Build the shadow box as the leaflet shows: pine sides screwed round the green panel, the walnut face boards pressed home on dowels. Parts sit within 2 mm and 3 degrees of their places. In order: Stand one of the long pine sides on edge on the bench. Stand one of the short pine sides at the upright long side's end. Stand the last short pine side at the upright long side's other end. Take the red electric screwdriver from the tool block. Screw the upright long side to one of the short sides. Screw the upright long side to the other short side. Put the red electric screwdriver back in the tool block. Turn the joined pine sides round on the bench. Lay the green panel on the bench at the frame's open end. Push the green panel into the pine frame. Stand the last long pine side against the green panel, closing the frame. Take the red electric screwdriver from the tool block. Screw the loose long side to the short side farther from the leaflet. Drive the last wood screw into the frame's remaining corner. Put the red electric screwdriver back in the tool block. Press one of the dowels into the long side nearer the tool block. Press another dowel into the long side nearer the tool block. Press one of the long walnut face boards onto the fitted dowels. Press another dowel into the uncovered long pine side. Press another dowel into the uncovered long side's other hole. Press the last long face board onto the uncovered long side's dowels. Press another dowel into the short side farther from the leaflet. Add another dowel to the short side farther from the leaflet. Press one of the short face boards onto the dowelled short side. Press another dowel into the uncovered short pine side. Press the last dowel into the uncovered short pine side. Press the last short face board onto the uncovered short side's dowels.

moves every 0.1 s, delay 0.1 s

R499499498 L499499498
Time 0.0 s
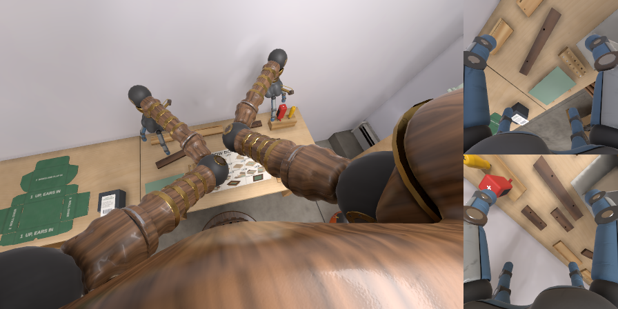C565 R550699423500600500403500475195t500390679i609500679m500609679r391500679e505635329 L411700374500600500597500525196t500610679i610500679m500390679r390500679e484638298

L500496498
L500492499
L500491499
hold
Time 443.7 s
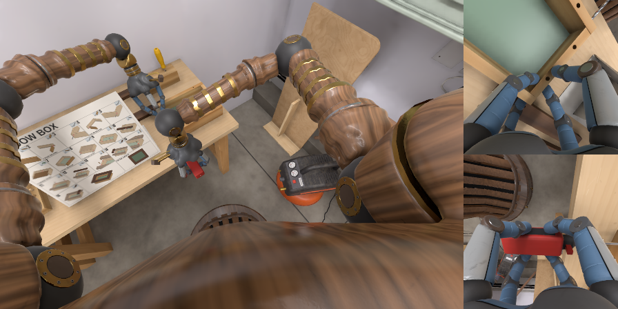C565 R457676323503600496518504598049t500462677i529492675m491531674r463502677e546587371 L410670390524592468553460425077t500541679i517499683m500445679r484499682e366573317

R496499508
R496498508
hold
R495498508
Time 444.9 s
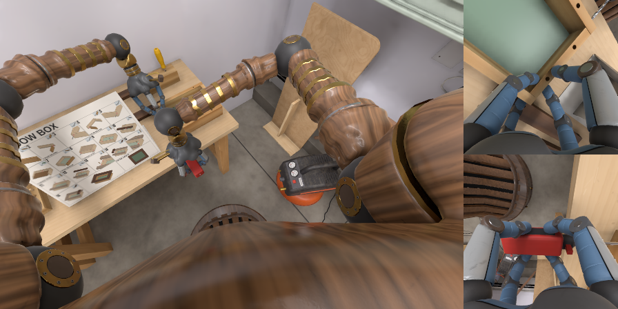C565 R456677324503600496518503598049t500462677i529491675m491531674r463503677e545587371 L410670390523592468553460425077t500541679i517499683m500445679r484499682e366573317

hold
R495498508
hold
hold
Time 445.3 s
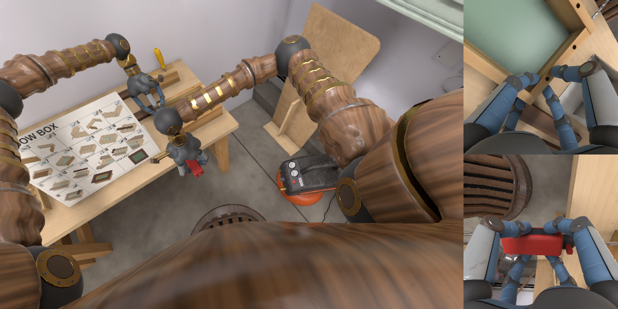C565 R456677325503600496518503598049t500462677i529492675m491531674r463503677e545587371 L410670390523592468553460425077t500541679i517499683m500445679r484499682e366573317

R495498508
hold
hold
R495498508
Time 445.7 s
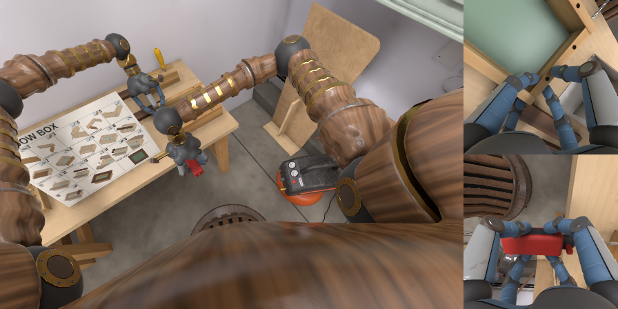C565 R455676325503600496518503598049t500462677i529492675m491531674r463503677e545587371 L410670390523592468553460425077t500541679i517499683m500445679r484499682e366572317

hold
hold
hold
R495498508
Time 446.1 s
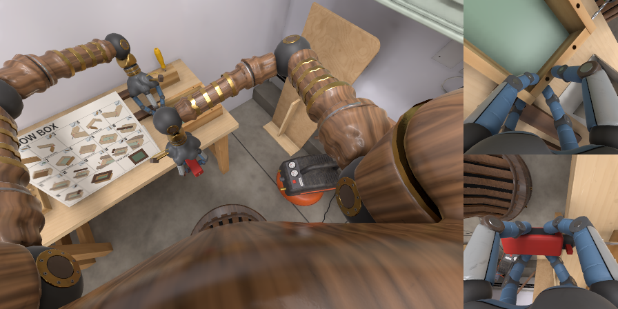C565 R455676325504600496518503598049t500462677i529492675m491531674r463503677e545587371 L410670390523592468553460425077t500540679i517499683m500445679r484499682e366572317

hold
hold
R495498508
hold
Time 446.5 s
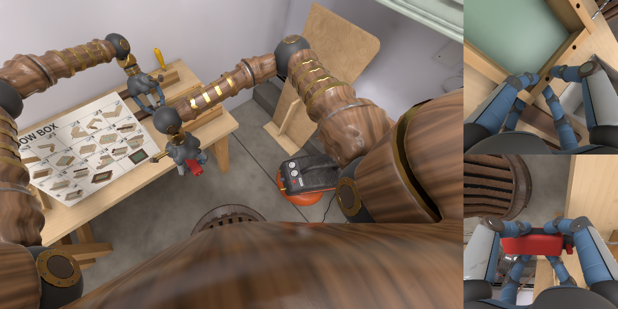C565 R455676325504600496518503598049t500462677i529491675m491531674r463503677e545587371 L410670390523592468553460425077t500540679i517499683m500445679r484499682e366572317

R495498508
hold
hold
R496498508
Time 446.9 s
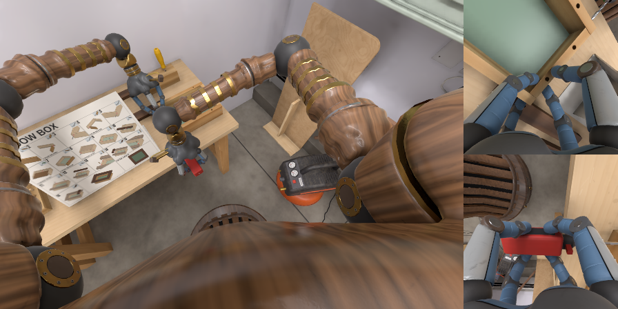C565 R455676326504600496518503598049t500462677i529491675m491531674r463503677e545587371 L410670390523592468553460425077t500540679i517499683m500444679r484499682e366572317

hold
R495498508
hold
hold
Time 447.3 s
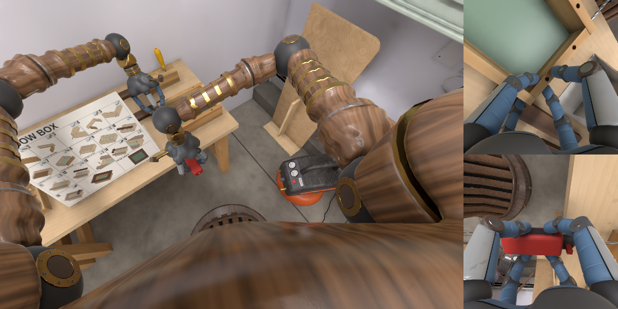C565 R455676326504600496518503598049t500462677i529491675m491531674r463503677e545587371 L410670390523592468553460425077t500540679i517498683m500444679r484499682e366572317

hold
R495498508
hold
hold
